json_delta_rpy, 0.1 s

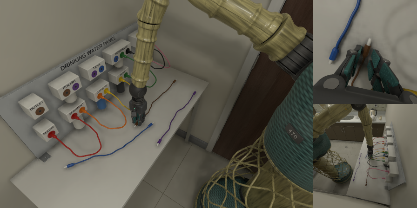R 613 -444 22, 2 2 -100, 75 -66 1, 26. Base. Camera 683 231 867, -17 -67 -72, -98 20 4

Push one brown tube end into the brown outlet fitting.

{"arm": {"position": {"x": 0.2, "y": -0.4, "z": 1.6}}}
